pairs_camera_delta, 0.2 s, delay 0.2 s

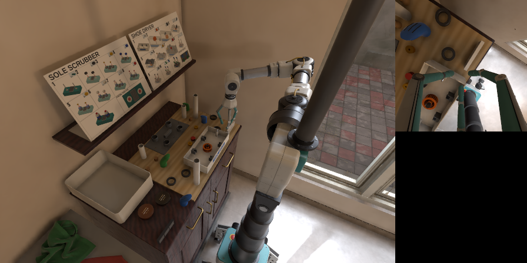R 177 -45 1351, -1 72 70, 88 33 -33, 41, tips 0 -27 199, 23 14 199, -23 13 199. Base. Camera 1019, 0 -72 -69

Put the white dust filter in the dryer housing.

position x=+44 y=-14 z=+55 rotation rx=+0.0 ry=+0.2 rz=+0.1 grip=+1 thumb thumb_x=+0 thumb_y=+1 thumb_z=+1 index index_x=+0 index_y=+1 index_z=-1 middle middle_x=+0 middle_y=+0 middle_z=+0 | base forward=+0 left=+0 turn_left=+0.0
